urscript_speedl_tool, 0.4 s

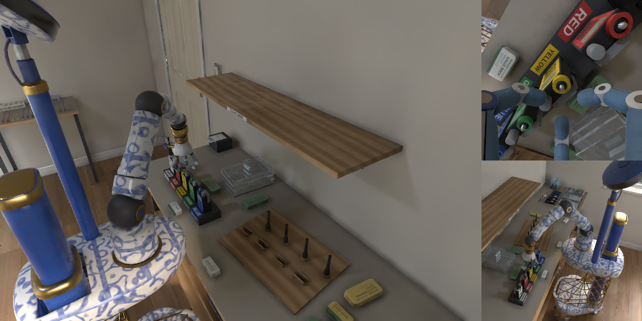R -275 761 1204, 3 100 3, 74 -4 67, 36, tips 0 -28 132, 24 15 133, -18 11 132. Base. Camera 915, -1 51 86, 100 2 0

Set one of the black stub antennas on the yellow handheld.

speedl(in_tool([-0.064, 0.016, -0.069, 0.07, 0.01, -0.35]), a=5)
rq_move(189)
set_thumb([0.000, 0.000, 0.000])
set_index([-0.004, -0.001, 0.000])
set_middle([0.000, 0.000, 0.000])
set_base([0.000, 0.000, 0.000])
